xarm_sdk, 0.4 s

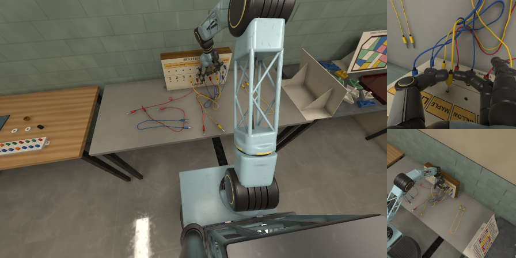R 825 -62 164, 8 -30 -95, -14 94 -31, 7, tips 0 -18 157, 30 98 175, 0 12 159, -30 95 176. Base. Camera 8 194 781, 52 -8 -85, -14 -99 0
arm.set_servo_cartesian([825.0, -61.5, 164.2, -162.1, 2.0, -171.0])
arm.set_gripper_position(40)
arm.move_thumb(0.0, -18.1, 156.7)
arm.move_index(30.3, 97.6, 175.5)
arm.move_middle(0.0, 12.2, 159.4)
arm.move_ring(-30.3, 95.0, 176.4)
base.move(0.0, 0.0, 0.0)

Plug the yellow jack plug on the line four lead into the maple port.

arm.set_servo_cartesian([833.3, -61.7, 164.1, -162.0, 2.1, -171.0])
arm.set_gripper_position(0)
arm.move_thumb(0.0, -6.6, 150.6)
arm.move_index(30.3, 97.5, 175.6)
arm.move_middle(0.0, -6.1, 148.6)
arm.move_ring(-30.3, 94.9, 176.5)
base.move(0.2, 0.0, 0.0)
